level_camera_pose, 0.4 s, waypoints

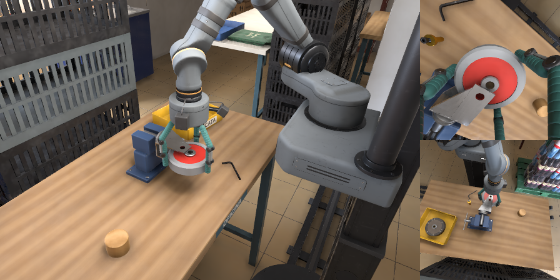R -44 536 702, 0 100 0, 73 0 -68, 122. Base. Camera 649, 1 55 83, 100 -2 0
R489634426500600500573500432122 B500500500

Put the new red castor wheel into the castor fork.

R485634429500600500573500432110 B500499500
